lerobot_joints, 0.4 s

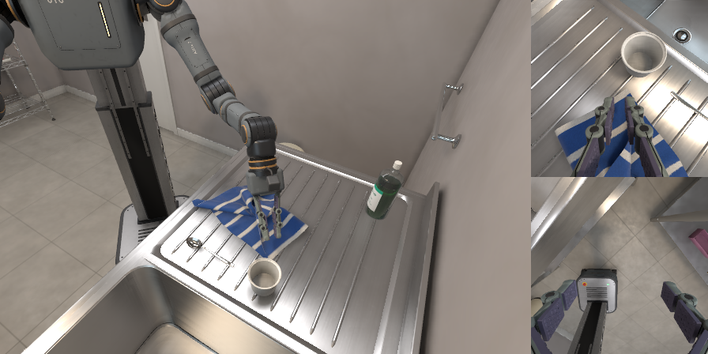R joints 56 0 60 0 -116 0, 642 -216 166, 0 0 -100, 0 -100 0, 106. L joints 30 23 76 23 -73 -8, 675 378 67, 55 1 -84, -2 -100 -3, 14. Torso joints 794. Camera 1059 226 601, -71 24 -67, 28 96 5
{"right_j1.pos": 56.4, "right_j2.pos": 0.0, "right_j3.pos": 59.6, "right_j4.pos": 0.0, "right_j5.pos": -115.9, "right_j6.pos": 0.0, "right_grip.pos": 100, "left_j1.pos": 29.6, "left_j2.pos": 22.9, "left_j3.pos": 75.5, "left_j4.pos": 23.2, "left_j5.pos": -72.7, "left_j6.pos": -7.6, "left_grip.pos": 14, "t1.pos": 794.3}

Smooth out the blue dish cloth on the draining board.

{"right_j1.pos": 56.4, "right_j2.pos": 0.0, "right_j3.pos": 59.6, "right_j4.pos": 0.0, "right_j5.pos": -115.9, "right_j6.pos": 0.0, "right_grip.pos": 100, "left_j1.pos": 28.4, "left_j2.pos": 19.4, "left_j3.pos": 75.5, "left_j4.pos": 10.1, "left_j5.pos": -69.6, "left_j6.pos": 11.5, "left_grip.pos": 0, "t1.pos": 794.3}
